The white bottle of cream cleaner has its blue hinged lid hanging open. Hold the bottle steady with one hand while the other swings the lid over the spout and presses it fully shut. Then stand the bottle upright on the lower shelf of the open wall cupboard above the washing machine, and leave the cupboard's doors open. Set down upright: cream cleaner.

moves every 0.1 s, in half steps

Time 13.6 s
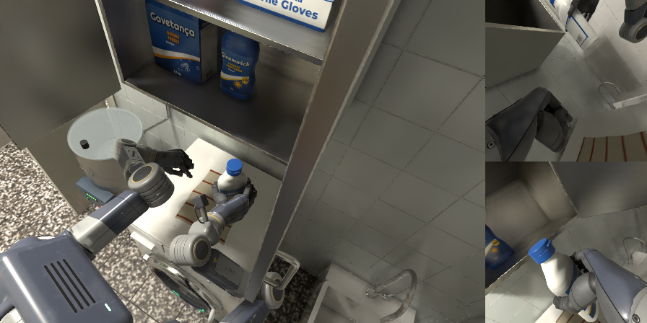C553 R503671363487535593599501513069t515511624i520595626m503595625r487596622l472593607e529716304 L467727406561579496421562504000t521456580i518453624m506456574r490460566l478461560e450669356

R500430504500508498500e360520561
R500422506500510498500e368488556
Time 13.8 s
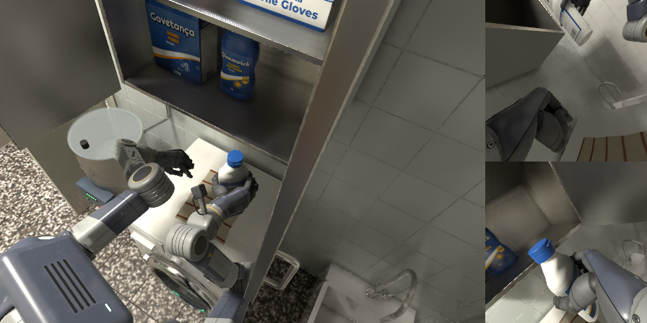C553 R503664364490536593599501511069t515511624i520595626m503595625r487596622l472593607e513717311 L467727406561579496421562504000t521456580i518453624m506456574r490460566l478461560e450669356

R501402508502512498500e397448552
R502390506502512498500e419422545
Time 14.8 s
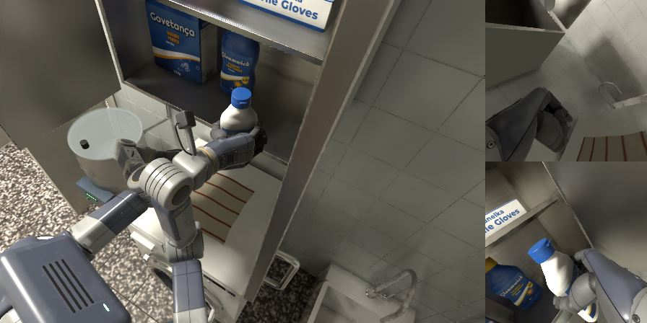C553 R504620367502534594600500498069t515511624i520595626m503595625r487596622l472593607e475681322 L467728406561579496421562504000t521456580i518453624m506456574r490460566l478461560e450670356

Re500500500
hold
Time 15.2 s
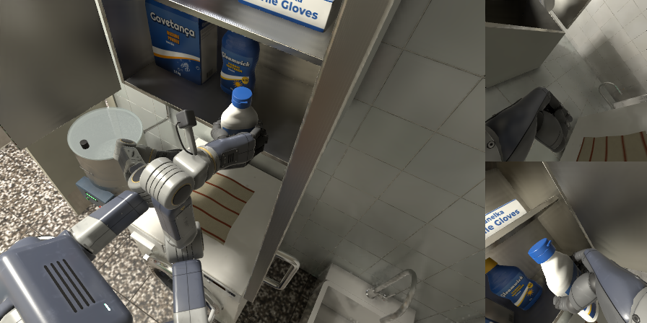C553 R504620367502534594600500498069t515511624i520595626m503595625r487596622l472593607e475681322 L467727406561579496421562504000t521456580i518453624m506456574r490460566l478461560e450670356

hold
hold
L502496494
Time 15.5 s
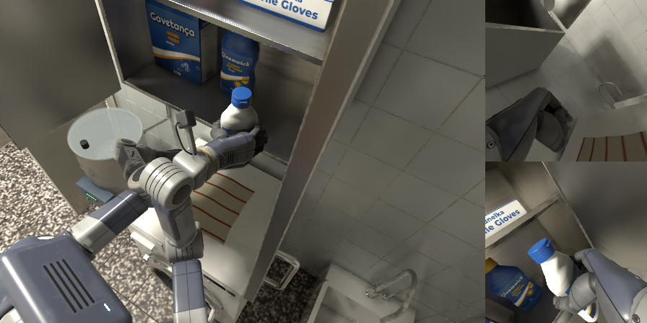C553 R504620367502534594600500498069t515511624i520595626m503595625r487596622l472593607e475681322 L467727406562579496421562504000t521456580i518453624m506456574r490460566l478461560e450670356

hold
hold
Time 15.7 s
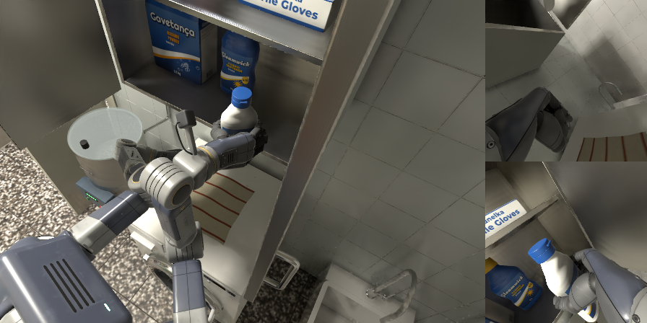C553 R504620367502534594600500498069t515511624i520595626m503595625r487596622l472593607e475681322 L467727406561579496421562504000t521456580i518453624m506456574r490460566l478461560e451669356

hold
R502496500e498502500
R507496508e488500497
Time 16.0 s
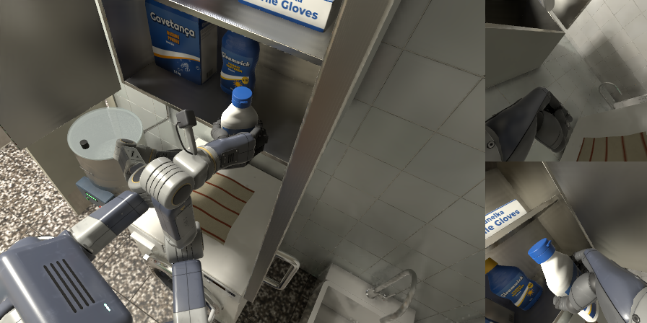C553 R504620368502534594600500498069t515511624i520595626m503595625r487596622l472593607e475681322 L467727406561579496421562504000t521456580i518453624m506456574r490460566l478461560e451669356

R517496523e488500497
R524498538e502500500
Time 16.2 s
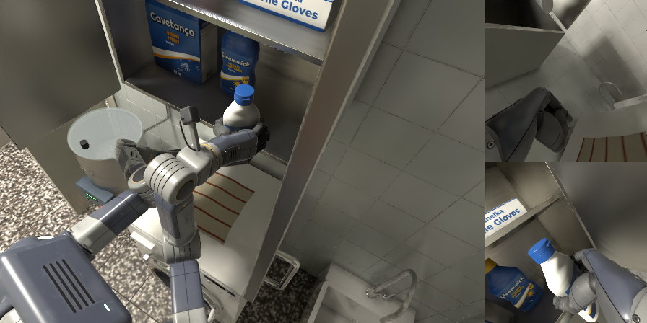C553 R505620370502534594600500498069t515511624i520595626m503595625r487596622l472593607e473681322 L467727406562579496421562504000t521456580i518453624m506456574r490460566l478461560e451669356

R535498552
R544498565
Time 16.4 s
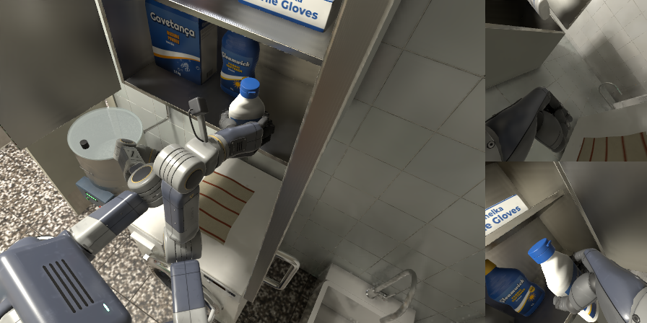C553 R509620377502534594600500498069t515511624i520595626m503595625r487596622l472593607e475681322 L467727406562579496421562504000t521456580i518453624m506456574r490460566l478461560e451669356

R547498573
R549498577t502528495r501495500
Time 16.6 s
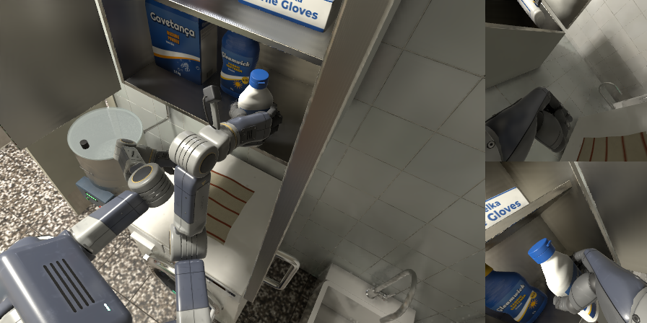C553 R515620386502534594600500498069t515511624i520595626m503595625r487596622l472593607e478680323 L468727406561579496421562504000t521456580i518453624m506456574r490460566l478461560e451669356

R546500571
R538504561
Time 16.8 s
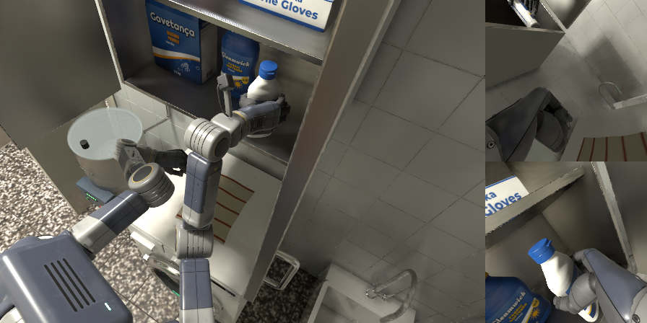C553 R520621395502535594600500498069t514511624i520595626m503595626r487596621l472593607e481678323 L468727406561579496421562504000t521456580i518453624m506456574r490460566l478461560e451669356

R526514538
R515522517
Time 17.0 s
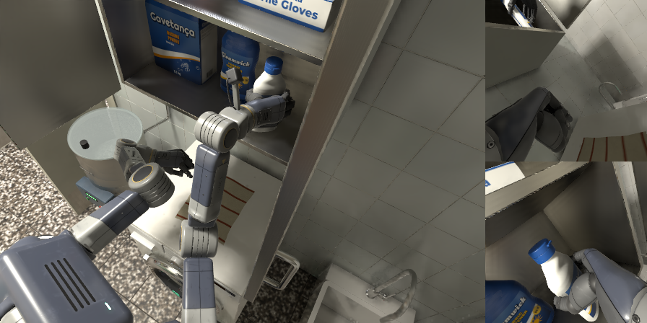C553 R523623400502534594600500498069t514511624i520596626m503595626r487596621l472593607e484678323 L468727406561579496421562504000t521456580i518453624m506456574r490460566l478461560e451669356

R508522502
R502514496
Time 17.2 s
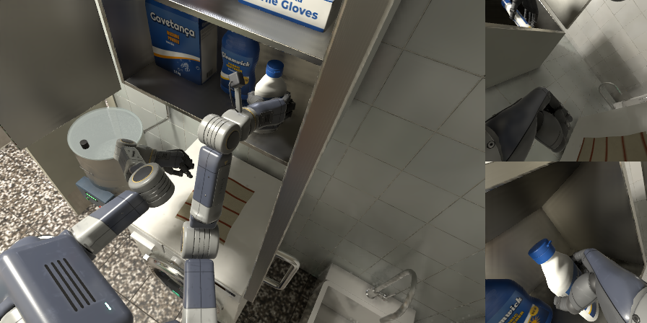C553 R524626402502534594600500498069t514511624i520596626m503595626r487596621l472593607e484681323 L467727406561579496421562504000t521456580i518453624m506456574r490460566l478461560e451669356

hold
R498502494
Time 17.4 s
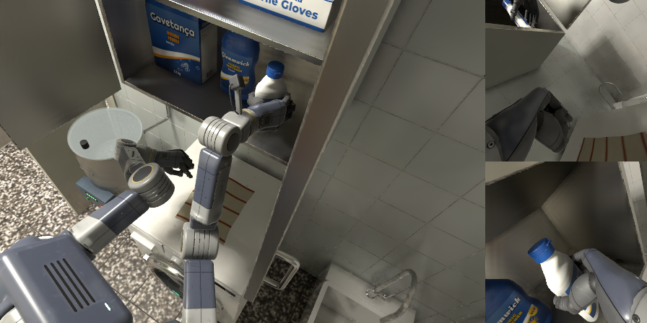C553 R525627401502534594600500498069t515511624i521596626m504595626r487596621l472593607e484682323 L467727406562579496421562504000t521456580i518453624m506456574r490460566l478461560e451669356

hold
hold
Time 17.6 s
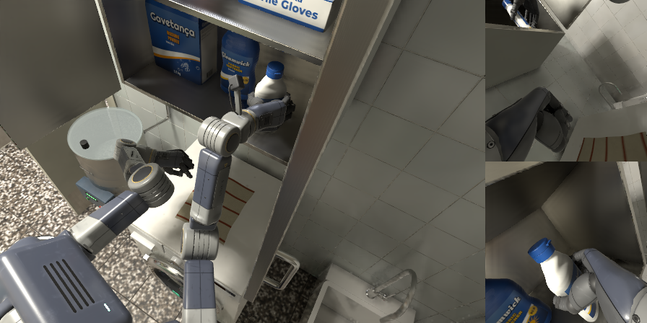C553 R524627401502534594600500498069t515511624i521596626m504595626r487596621l472593607e484682323 L467727406562579496421562504000t521456580i518453624m506456574r490460566l478461560e451669356

Rt501520498i500490501m500492500r500495501l500499501
R500498496t500507500i500497501m500497500r500498500l500500501
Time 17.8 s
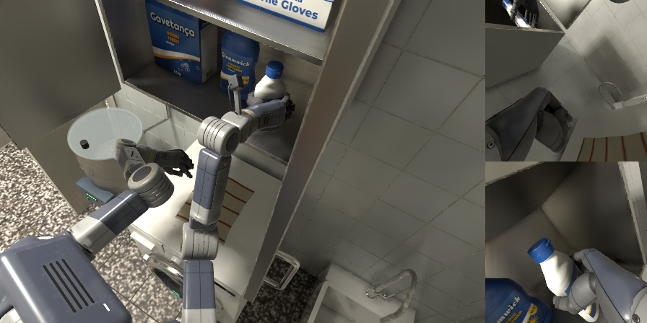C553 R524627401502534594600499498069t516511624i521596626m504595626r487596621l472593608e484682323 L467727406562579496421562504000t521456580i518453624m506456574r490460566l478461560e451669356

Rt500499500i500501500m500501500r500501500l500501500
Rt500499500i500502500m500502500r500503500l500502499
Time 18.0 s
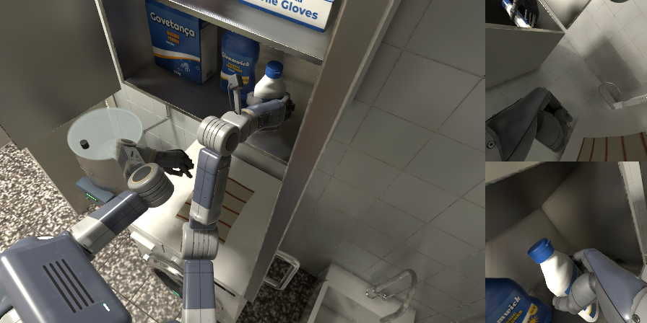C553 R524627401502534594600500498072t515509624i521597626m504596626r487596621l472592608e484682323 L467727406562579496421562504000t521456580i518453624m506456574r490460566l478461560e451669356

Rt500498500i500501501m500504500r500504500l500504498
Rt500497500m500505500r500505500l500505498
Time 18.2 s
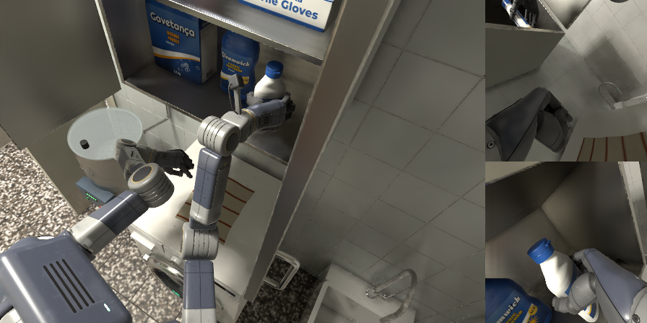C553 R524627401502534594600500498076t515508624i521599626m504598626r487599621l473593608e484682323 L467727406561579496421562504000t521456580i518453624m506456574r490460566l478461560e451669356

Rt500482500i500506499m500509500r500507500l500507497
Rt501478498i500506498r500506500l499511494
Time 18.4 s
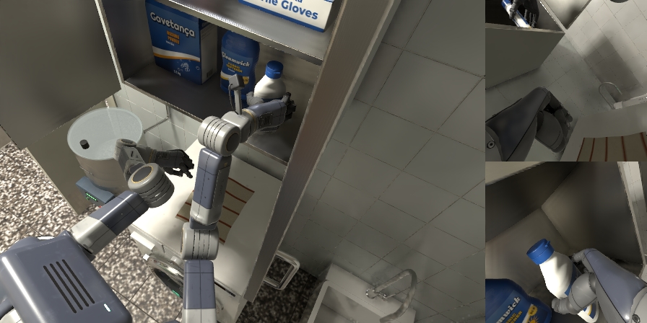C553 R524627401502534594600500498080t515505624i521601626m504601626r487601621l473595607e484682323 L467727406561579496421562504000t521456580i518453624m506456574r490460566l478461560e451669356

Rt500484498i500506498r500504500
Rt500495499i500504499
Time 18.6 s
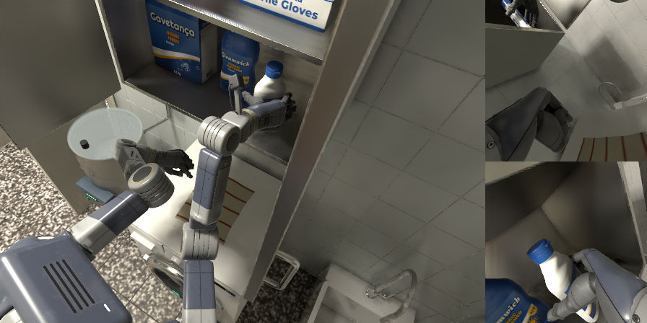C553 R524627401502534594600500498096t516487623i521605624m504606626r487606621l473601604e484682323 L467727406562579496421562504000t521456580i518453624m506456574r490460566l478461560e451669356

R501500490i500501500
R503498480l499503498
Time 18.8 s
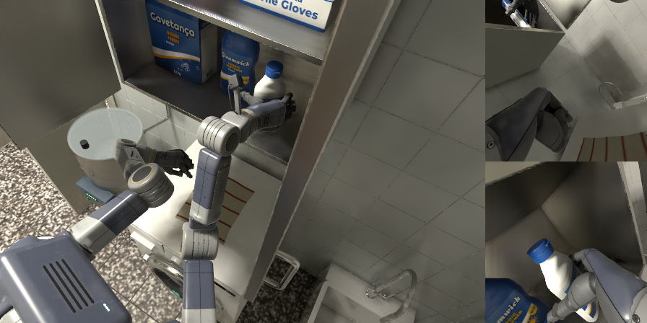C553 R524627401502534594600500498096t516487623i521607624m504606626r487607621l473601604e484682323 L467727406562579496421562504000t521456580i518453624m506456574r490460566l478461560e451669356

R506498464
R505498448t500501500
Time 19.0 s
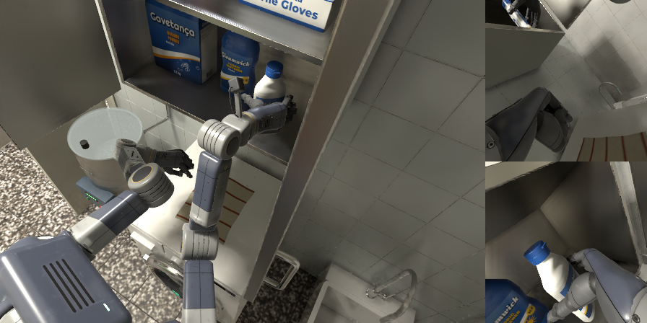C553 R525627398502534594600500498096t516487623i521605625m504606626r487607621l473601604e484683323 L467727406562579496421562504000t521456580i518453624m506456574r490460566l478461560e451669356

R498496432
R491496421
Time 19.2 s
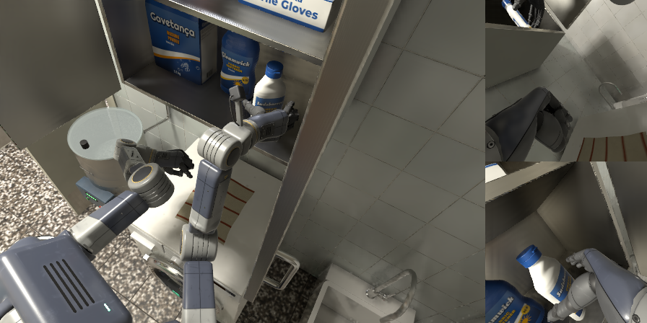C553 R525626391502534594600500498096t516488623i521605625m504606626r487607621l473601604e483685323 L467727406561579496421562504000t521456580i518453624m506456574r490460566l478461560e451669356

R477496418
R467498424
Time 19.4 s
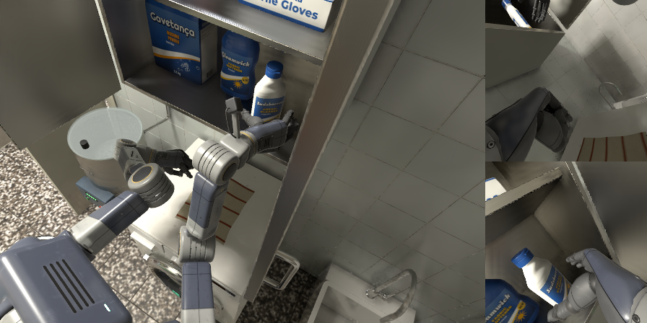C553 R522626382502534594600500498096t516488623i521605625m504606626r487607621l473601604e481686323 L467727406561579496421562504000t521456580i518453624m506456574r490460566l478461560e451669356

R468500438
R473500452
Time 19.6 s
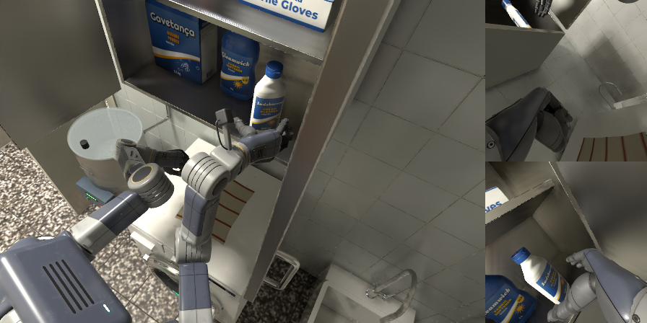C553 R519626376502534594600500498096t516488623i521605625m504606626r487607621l473601604e479687323 L467727406562579496421562504000t521456580i518453624m506456574r490460566l478461560e451669356

R482500467
R489498479
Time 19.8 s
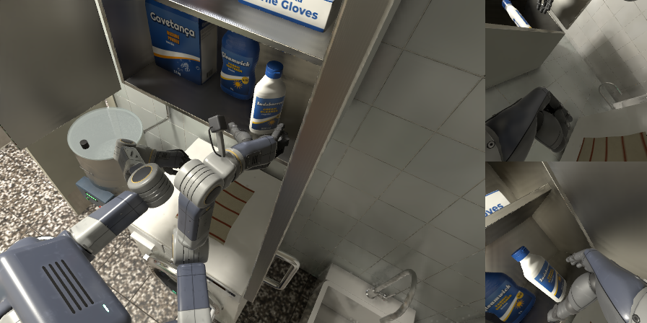C553 R516626371502534594600500498096t515488623i521605625m504606626r487607621l473601604e478687323 L467727406562579496421562504000t521456580i518453624m506456574r490460566l478461560e451669356

R495498488
hold
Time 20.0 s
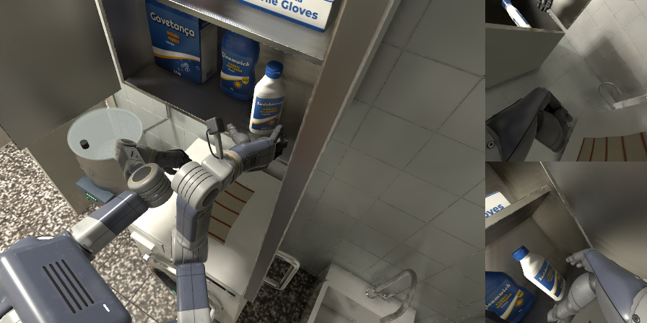C553 R516626370502534594600500498096t515488623i521605625m504606626r487607621l473601604e478687323 L467727406562579496421562504000t521456580i518453624m506456574r490460566l478461560e451669356

hold
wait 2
R502498496
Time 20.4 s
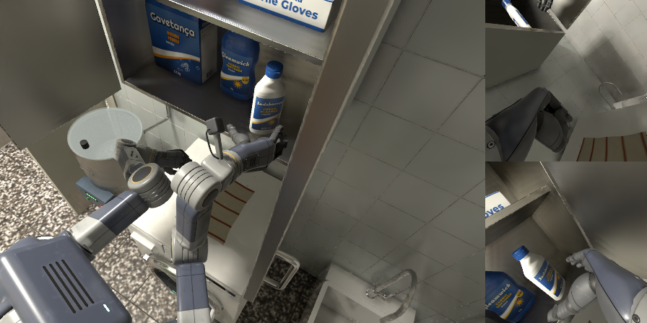C553 R516626370502534594600500498096t515488623i521605625m504606626r487607621l473601604e478687323 L467727406562579496421562504000t521456580i518453624m506456574r490460566l478461560e451669356

R504498494
hold
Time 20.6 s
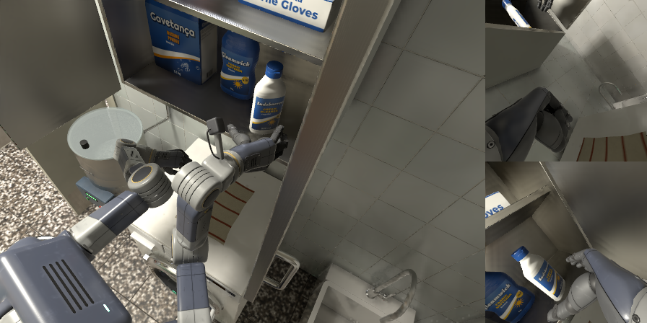C553 R516626370502534594600500498096t515488623i521605625m504606626r487607621l473601604e478687323 L467727406562579496421562504000t521456580i518453624m506456574r490460566l478461560e451669356

hold
hold
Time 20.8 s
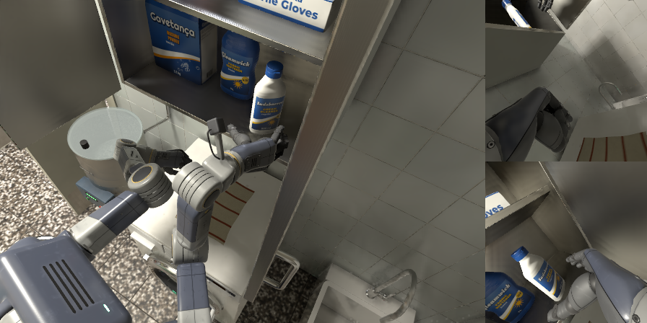C553 R516626370502534594600500498096t515488623i521605625m504606626r487607621l473601604e478687323 L467727406562579496421562504000t521456580i518453624m506456574r490460566l478461560e451669356

hold
hold
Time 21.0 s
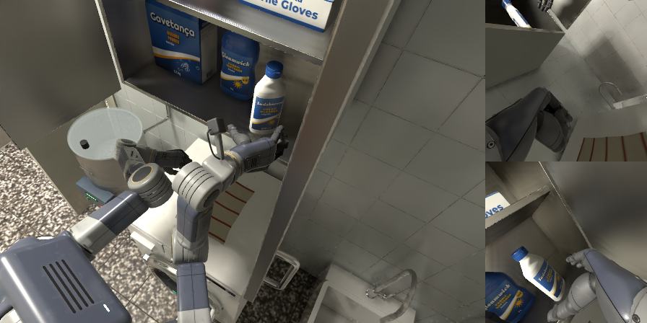C553 R516626370502534594600500498096t515488623i521605625m504606626r487607621l473602604e478687323 L467727406562579496421562504000t521456580i518453624m506456574r490460566l478461560e451669356

hold
hold
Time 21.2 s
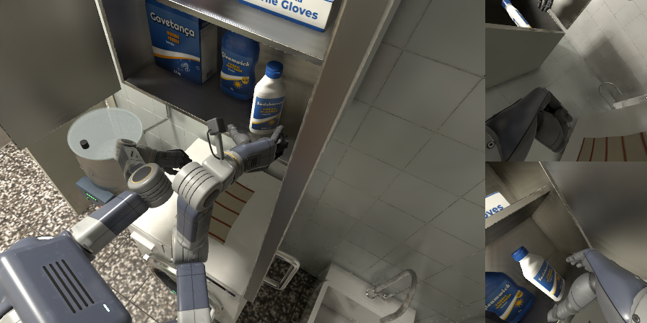C553 R516626370502534594600500498096t515488623i521605625m504606626r487607621l473602604e478687323 L467727406562579496421562504000t521456580i518453624m506456574r490460566l478461560e451669356

hold
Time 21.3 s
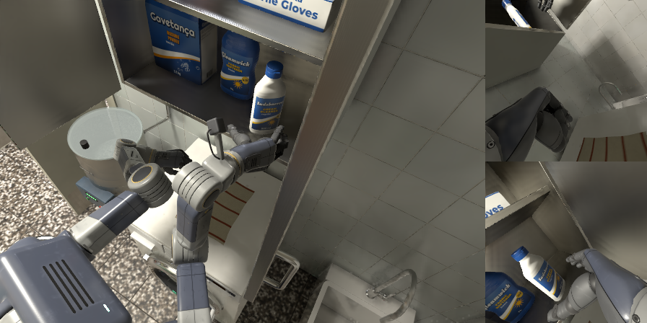C553 R516626370502534594600500498096t515488623i521605625m504606626r487607621l472602604e478687323 L467727406562579496421562504000t521456580i518453624m506456574r490460566l478461560e451669356

hold
hold
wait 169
done
